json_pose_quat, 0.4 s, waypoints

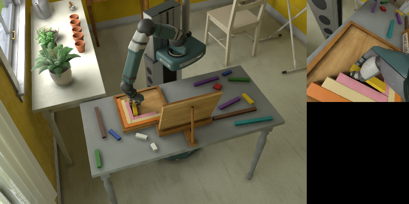R 100 -402 794, -37 -22 -90, 38 85 -36, 10, tips 15 29 124, 15 62 125, 7 46 62. Base. Camera 1311 -1060 2216, -58 39 -72, 60 80 -5
{"arm": {"position": [0.100, -0.402, 0.794], "rotation": [0.156, -0.226, -0.949, 0.153], "gripper": 0.010, "thumb": [0.015, 0.029, 0.124], "index": [0.015, 0.062, 0.125], "middle": [0.007, 0.046, 0.062]}, "base": [0.000, 0.000, 0.000]}

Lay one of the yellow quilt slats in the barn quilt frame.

{"arm": {"position": [0.101, -0.404, 0.794], "rotation": [0.153, -0.231, -0.949, 0.152], "gripper": 0.000, "thumb": [0.016, 0.044, 0.119], "index": [0.018, 0.048, 0.120]}}
